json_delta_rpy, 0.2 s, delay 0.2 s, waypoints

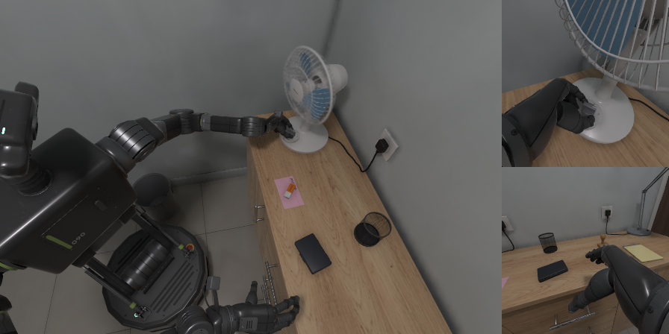R 577 147 100, 6 73 -68, 95 18 26, 96, tips 15 -12 123, 21 106 124, 4 106 125, -13 107 122, -28 104 102. L 323 712 49, 64 33 -69, 46 -89 0, 14, tips 15 -26 124, 16 -67 125, 7 -44 72, -10 -40 64, -21 -39 57. Camera 585 24 845, -31 47 -83, 83 56 0

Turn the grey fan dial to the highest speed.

{"right": {"position": {"x": 0.2, "y": -0.1, "z": -0.6}, "rotation": {"roll": 0.0, "pitch": 0.3, "yaw": -0.5}, "thumb": {"thumb_x": -0.3, "thumb_y": 0.4, "thumb_z": 0.2}, "index": {"index_x": 0.0, "index_y": -0.1, "index_z": 0.0}, "ring": {"ring_x": 0.0, "ring_y": -0.1, "ring_z": 0.0}}, "left": {"position": {"x": -1.0, "y": 1.4, "z": -0.3}, "rotation": {"roll": -0.2, "pitch": 0.0, "yaw": -14.0}, "grip": 0.00, "thumb": {"thumb_x": -0.3, "thumb_y": -6.5, "thumb_z": -1.4}, "index": {"index_x": 0.3, "index_y": 5.5, "index_z": -1.4}, "middle": {"middle_x": 0.1, "middle_y": -0.1, "middle_z": -4.7}, "ring": {"ring_x": 0.0, "ring_y": -0.1, "ring_z": -4.4}, "little": {"little_x": 1.0, "little_y": -1.0, "little_z": -2.0}}}
